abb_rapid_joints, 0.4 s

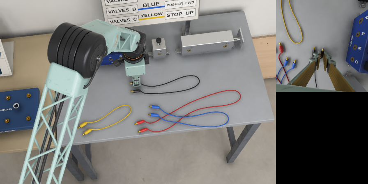R joints 30 48 99 0 33 -120, 725 -406 880, 0 0 -100, 100 0 0, 12. Torso joints 161. Camera -58 -397 2426, 43 -1 -90, -11 -99 -4
MoveAbsJ [30.2,48.0,99.3,-0.1,32.9,-120.0], vmax, fine, tool0;
g_MoveTo 12.0;
Set_torso [160.6];

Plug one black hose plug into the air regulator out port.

MoveAbsJ [26.1,43.7,101.9,0.1,34.1,-98.6], vmax, fine, tool0;
g_MoveTo 0.4;
